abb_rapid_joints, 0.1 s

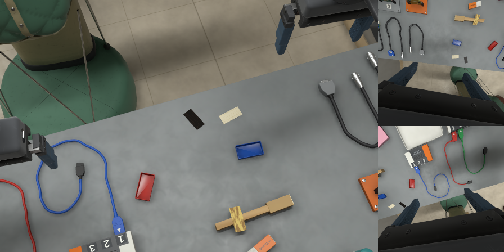R joints 112 19 -85 103 -67 97 -94, 632 108 248, 0 0 -100, 0 -100 0, 110. L joints 13 112 8 109 118 -101 21, 534 601 300, 0 0 -100, 0 -100 0, 110. Torso joints 457. Camera 862 334 856, -37 7 -93, 19 98 0
T_ROB_R: MoveAbsJ [111.7,19.3,-84.5,102.8,-67.4,97.2,-94.1], vmax, fine, tool0;
T_ROB_R: g_MoveTo 110.0;
T_ROB_L: MoveAbsJ [12.6,112.0,8.0,109.4,117.5,-101.4,21.4], vmax, fine, tool0;
T_ROB_L: g_MoveTo 110.0;
Set_torso [456.8];

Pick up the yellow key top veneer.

T_ROB_R: MoveAbsJ [111.7,19.3,-84.5,102.7,-67.4,97.2,-94.1], vmax, fine, tool0;
T_ROB_L: MoveAbsJ [12.5,112.0,8.1,109.3,117.6,-101.4,21.3], vmax, fine, tool0;
T_ROB_L: g_MoveTo 72.0;
